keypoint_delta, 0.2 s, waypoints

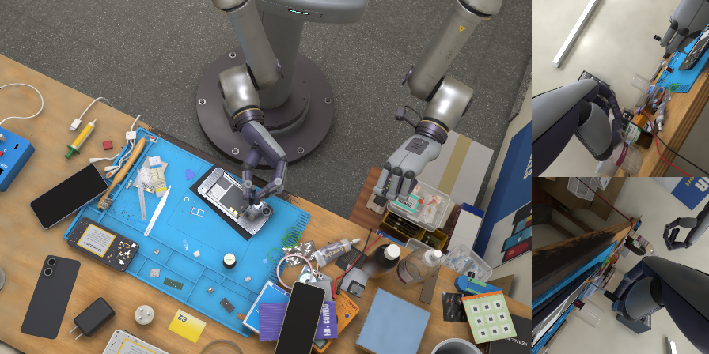R 45 1073 387, -33 7 -94, 94 7 -32, 5, tips 16 39 137, 23 61 137, 6 61 137, -12 59 134. L 321 1042 365, -14 70 -70, 65 60 47, 0, tips 16 -44 111, 23 -54 111, 6 -33 85, -11 -28 75. Camera 1154, 6 93 37, 100 -7 0

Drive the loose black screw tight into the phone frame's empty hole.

R519507493470504518458503515t507533485i498478490m500491495r499496498 L500500500503503502497498497t500502501i500498501m500500497r500500497
